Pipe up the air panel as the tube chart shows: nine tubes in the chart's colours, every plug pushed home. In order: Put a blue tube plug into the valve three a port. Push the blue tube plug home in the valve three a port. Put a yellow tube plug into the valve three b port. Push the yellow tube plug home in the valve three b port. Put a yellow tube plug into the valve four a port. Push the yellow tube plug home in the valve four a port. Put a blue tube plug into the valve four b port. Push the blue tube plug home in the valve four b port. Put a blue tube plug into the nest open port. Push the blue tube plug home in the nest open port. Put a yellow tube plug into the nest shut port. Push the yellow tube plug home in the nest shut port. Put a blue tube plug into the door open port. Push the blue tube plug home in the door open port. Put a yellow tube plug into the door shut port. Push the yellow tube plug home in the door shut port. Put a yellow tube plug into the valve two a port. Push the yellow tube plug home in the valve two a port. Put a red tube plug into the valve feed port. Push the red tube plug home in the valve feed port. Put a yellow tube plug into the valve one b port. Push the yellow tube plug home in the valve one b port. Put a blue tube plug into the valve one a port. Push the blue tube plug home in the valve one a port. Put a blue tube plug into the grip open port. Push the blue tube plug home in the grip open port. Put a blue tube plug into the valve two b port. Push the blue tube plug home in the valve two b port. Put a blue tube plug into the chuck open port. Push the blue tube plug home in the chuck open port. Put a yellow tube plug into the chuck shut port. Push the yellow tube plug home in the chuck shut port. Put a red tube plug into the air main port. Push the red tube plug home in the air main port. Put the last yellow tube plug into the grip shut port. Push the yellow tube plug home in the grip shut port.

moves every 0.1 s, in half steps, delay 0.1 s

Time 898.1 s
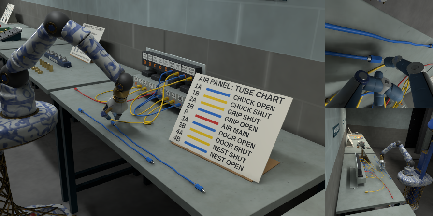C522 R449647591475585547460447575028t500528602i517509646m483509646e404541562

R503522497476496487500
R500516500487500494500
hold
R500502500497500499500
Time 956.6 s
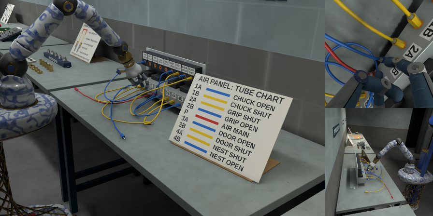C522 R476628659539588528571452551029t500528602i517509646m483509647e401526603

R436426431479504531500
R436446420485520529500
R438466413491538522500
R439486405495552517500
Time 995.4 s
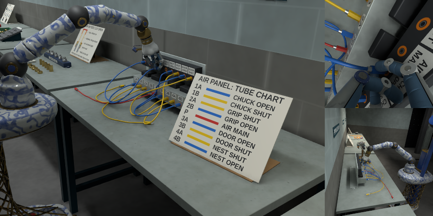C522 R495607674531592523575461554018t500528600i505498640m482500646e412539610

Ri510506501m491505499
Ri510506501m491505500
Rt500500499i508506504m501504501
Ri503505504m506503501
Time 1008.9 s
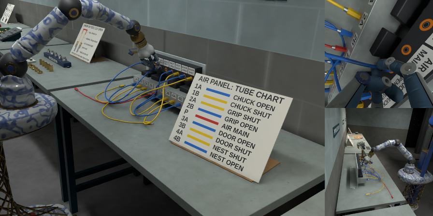C522 R493607671542585530569448550015t500528601i508500643m490501644e406530602

hold
Ri509505499m491505499
Rt500500501
Ri509504499m491504499
Rt500500501i512506501m491505500
Ri504505504m498504503
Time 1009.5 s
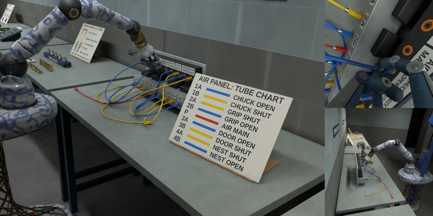C522 R492608670542586530570448550027t500529602i516504641m482505643e406530602

Ri500504504m501503503
Rt500500499i496502503m504502503
Ri497501501
Ri498500501
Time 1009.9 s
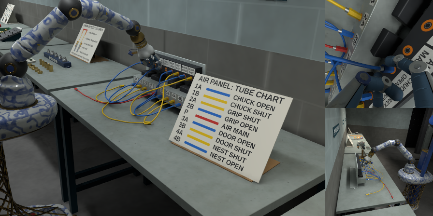C522 R492608671542586530570448550030t500529602i518509646m482509646e406530602

hold
Rm501500500
Rt500500501
R500496500
R495482498
R488466489
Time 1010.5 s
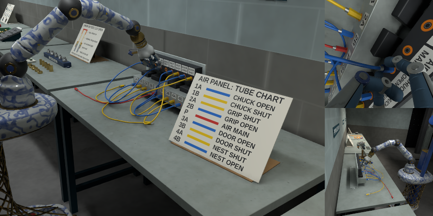C522 R492607671542586530570448550029t500529602i517509646m483510646e406530602

R472448467496500506500
R454440442492500513500e465460459
R440456417488500519500e462460452
R432480403483500525500
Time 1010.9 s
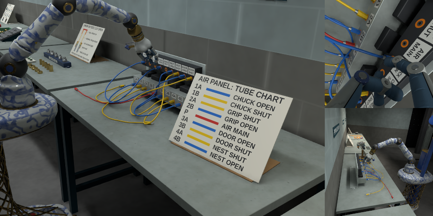C522 R487598664539588528571452551029t500529602i517509646m483510646e401524598

R430498397483498525500
R430508395484496522500
R428516396487494517500
R430522395487494517500
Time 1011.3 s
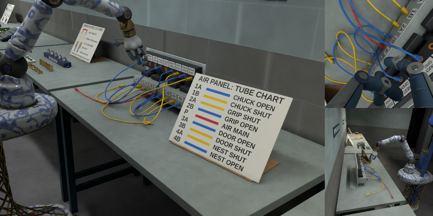C522 R472597643525595518576469557029t500528602i517509646m483510646e391516588

R432528395488494515500
R437538397490492514500
R448558404493490511500
R464580413498490505500
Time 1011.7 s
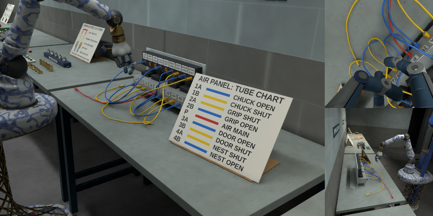C522 R457604619515598512575481563029t500529602i517509646m483510646e379510581

R486600429503490497500e521512457
R502612444507492491500e544526449
R513618457511492490500e558540448
R519620468511492488500
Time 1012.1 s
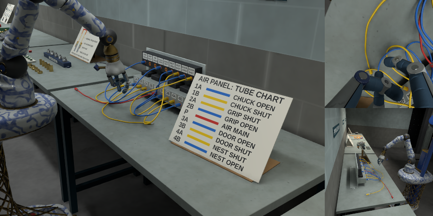C522 R455625606517597516570477567029t500529602i517509646m483510646e387515571

R521610482
R520594495502498495500
R517568505
R510542505
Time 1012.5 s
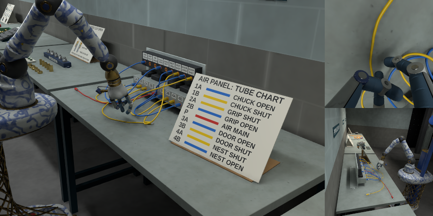C522 R459645603520596521567471568029t500529602i517509646m483510646e398524568

R505520502
R503506501
hold
hold
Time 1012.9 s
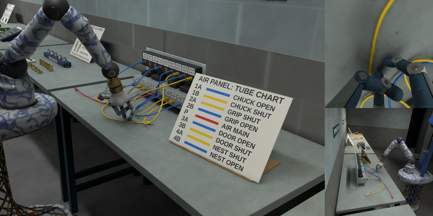C522 R460651603521595521567470568029t500529602i517509646m483510646e402527568

hold
R500502500
R498506501
R498508501
R500508500
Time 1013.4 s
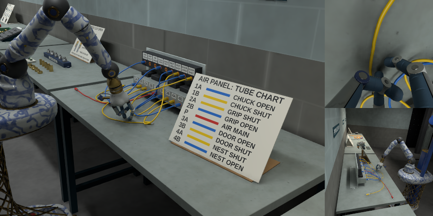C522 R460651603521595521567470568029t500528602i517509646m483510646e402527569

R500506500
R500506500
R500500500
Ri499500501m500500501
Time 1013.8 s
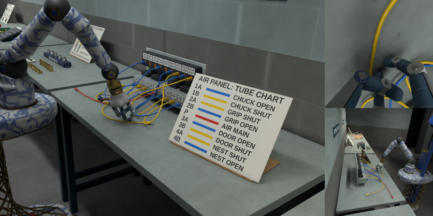C522 R460652603521595521567470568029t500529602i517509646m484510646e403528569

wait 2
Ri500501501
hold
R497500499498500501500
R489500491497500503500i501501500m499499499
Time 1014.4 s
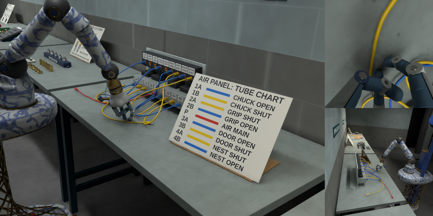C522 R460652603521595521567470568028t500529602i516509647m484510647e403528569

R479500482496502506500
R467500473494504506500i502498498m500500499
R465498472494504506500i502497498
R477498483i502497498m501500500
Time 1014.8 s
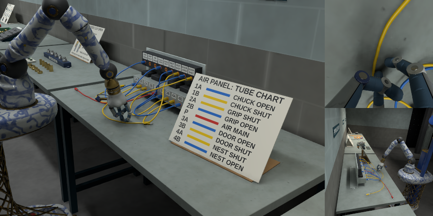C522 R456652600518597518569474568029t500528602i517511647m483509646e401526569

Ri500499500
Ri499501501
R500500500
Ri499501501
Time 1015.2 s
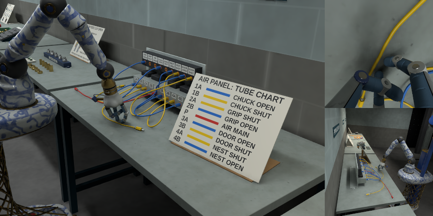C522 R453652598517597516570476568029t500529602i517509646m484509646e400525569

hold
R492498494498502501500
R477498483495504504500
R466498474494504506500
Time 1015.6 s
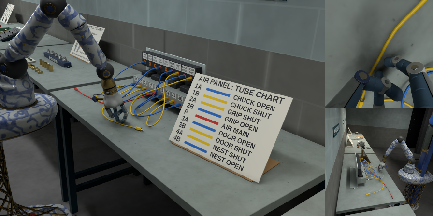C522 R452652597517597516570477568028t500529602i517509647m484509646e399524569

R460498469494506508500
R460498469494506508500
R460498469493506509500
R463494473493508509500
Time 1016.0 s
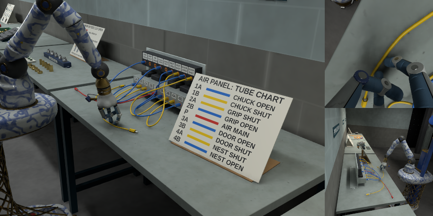C522 R443652590512599511574484565028t500529602i517509647m484509646e395521570

R474486479494512506500
R489478487497522503500
R509472497499534496500
R523470500501544491500
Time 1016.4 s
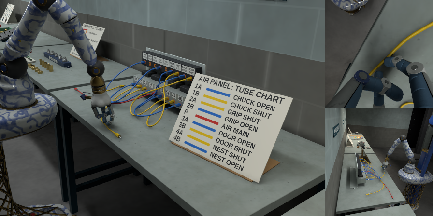C522 R439649586509599507580489559028t500529602i517509647m484509646e392518572

R530470502502552487500
R532472502503556484500
R532472502505554483500
R525476500506546485500
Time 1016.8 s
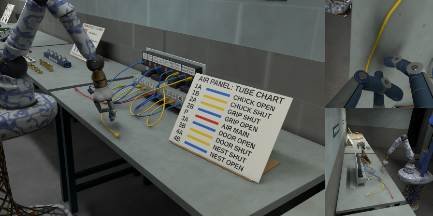C522 R445643586519598503594481527028t500528602i517509647m484509646e388514579

R519482500505532490500
R511492501502518495500
R506496500501508497500
hold
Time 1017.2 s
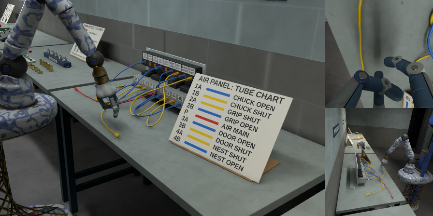C522 R449639587527596500596473501028t500529602i517509647m484509646e386513584

hold
hold
R501502496498506501500
R502502487497516499500
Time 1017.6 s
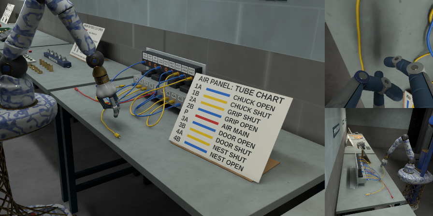C522 R450639587527596500596473501028t500528602i517509647m484509646e385513584

R505504477495530498500
R508506468492542496500
R510510463492550494500
R509510459491554493500
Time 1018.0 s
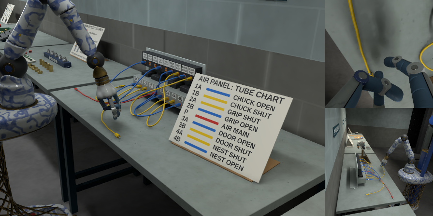C522 R451641581528596490593471479028t500529602i517509647m484509646e388514593

R511508458490554491500
R511508458490554489500
R511508458488552485500
R511508458490550482500
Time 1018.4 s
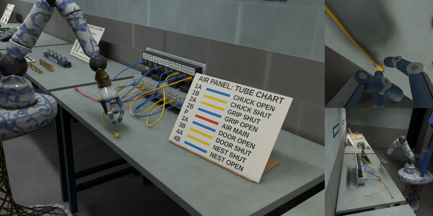C522 R453643572527593475577463447028t500529602i517509647m484509646e392519606

R510506463490546482500
R510506467490540484500
R507504478494528487500
R504502486495518491500
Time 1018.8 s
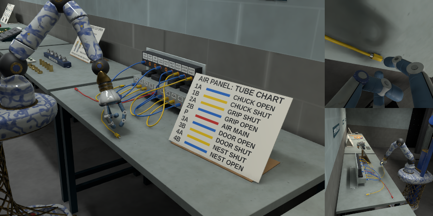C522 R455644565527588462555453431028t500529602i517509647m484509646e395525616

hold
hold
R500500500500500500500
hold
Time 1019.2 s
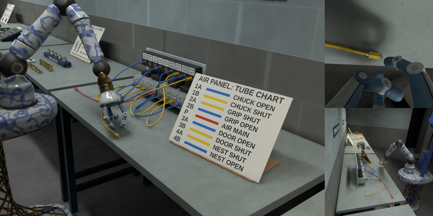C522 R455644563527587458547450427028t500529602i517509647m484509646e396527619

R500502500
R499512503508500506500
R496524508517502511500
R498530505521502512500
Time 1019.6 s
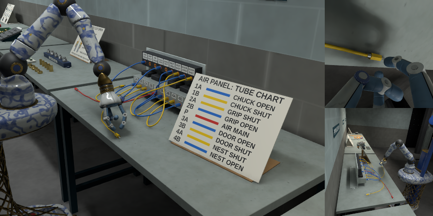C522 R455647564524590463548456425028t500528602i517509647m484509646e398527614

R496534508519502512500
R499526504516500509500
R499516503
R499506498504500501500
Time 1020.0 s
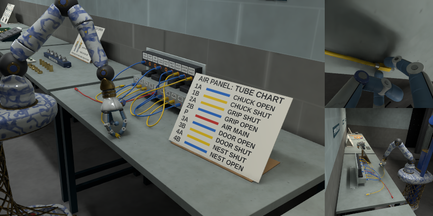C522 R454652565518594471551466421028t500529602i517509647m484509646e402527606

hold
R500500500
hold
Ri492496500m509495500
Ri483490491m517491491
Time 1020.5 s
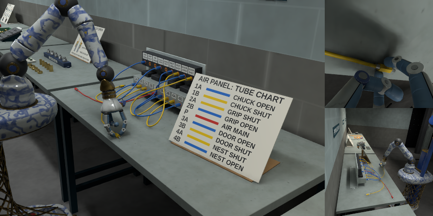C522 R454653565518594472550467420028t500529602i517509647m484509646e402527604

Ri482490490m517490490
Ri481491488m518491488
Ri480495488m520494488
R500502500i478498487m522498487
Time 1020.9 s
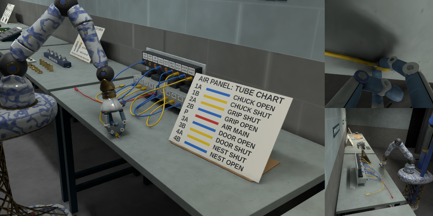C522 R454652565518594472550467420018t500529602i511502644m489501643e402527604

Ri477500487m522499487
Rt500500499
hold
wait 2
R500486500e490490491
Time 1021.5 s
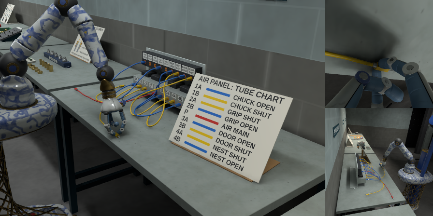C522 R454652565518594473551467420018t500529601i511502644m489501643e402527604

R501466504501498502500e476478491
R500438517501492502500e454462497
R497422535500482500500
R494420555500460500500
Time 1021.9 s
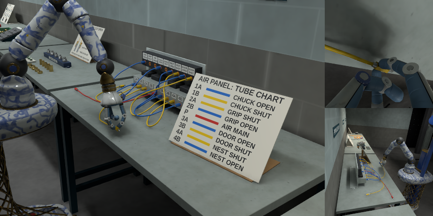C522 R454643568518595474554468422018t500528601i510503644m489501644e397522603

R495428570501440502500
R493432585500432500500
R494430593499430498500
R493426596499438498500
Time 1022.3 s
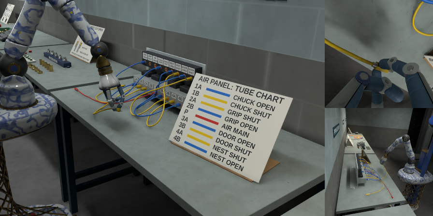C522 R453628583529594483581467451018t500529601i510503644m489502644e381512599

R494424593500448500500
R499422594501454502500
R501422593501458502500
R512428595500458500500
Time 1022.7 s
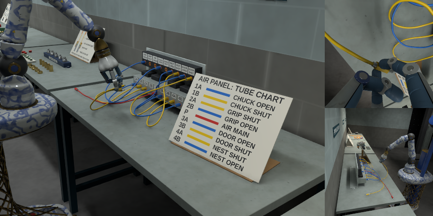C522 R452612603533594494593466485018t500529601i510503644m489501644e367506595

R527436596500458500500
R548448596503462501500
R562458593503466501500
R574472591502466499500
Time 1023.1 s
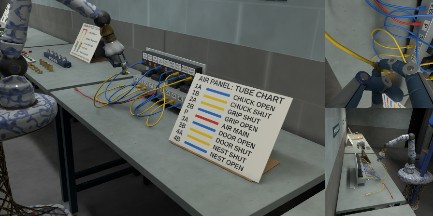C522 R458599623533594504594466511018t500528601i510503644m489501644e366506596

R581482588500464500500
R590492583499462503500
R593500580499460504500
R595512577499456504500
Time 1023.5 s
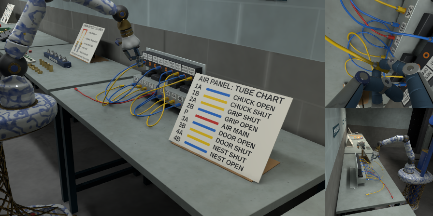C522 R477596643528595512587469539018t500529601i510503644m489501644e387516606

R593524572499458504500
R580542559501474502500
R564554545502490499500
R542546530
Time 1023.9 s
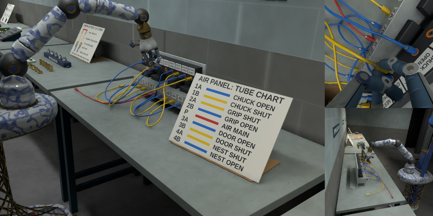C522 R492602655522596516578472556018t500528601i510504644m489501644e403530612

R525530517
R513514506
hold
hold
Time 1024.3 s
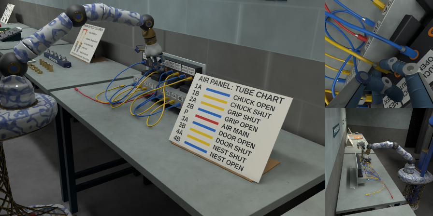C522 R497607659523596517578471556018t500529601i510504644m489501644e409538615

hold
hold
hold
R503500503500496500500
R505500507498492501500
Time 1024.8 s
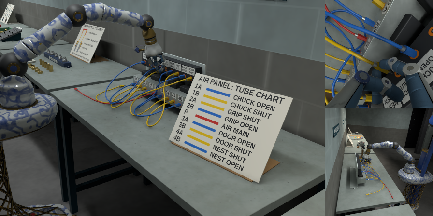C522 R497607659523596517578471556018t500528601i510504644m489501644e409539615

R507500508499492503500
R507498508499494503500
R508500506
R506500506
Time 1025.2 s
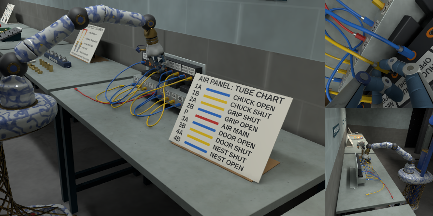C522 R498607660521596517575472560018t500529601i510504644m489501644e411542616

R506500504
R506498504
hold
hold
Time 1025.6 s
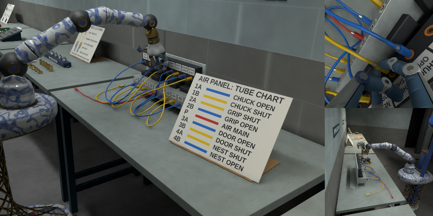C522 R500607661521596517575473560018t500529601i510503644m489501644e413545617

hold
R502498499
R502496499
R502494499
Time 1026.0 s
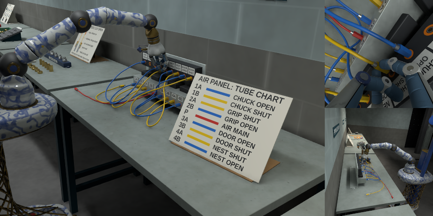C522 R500607661521596517575473560018t500528601i510503644m489501644e413545617

R504494499
hold
R504496501
R505496502
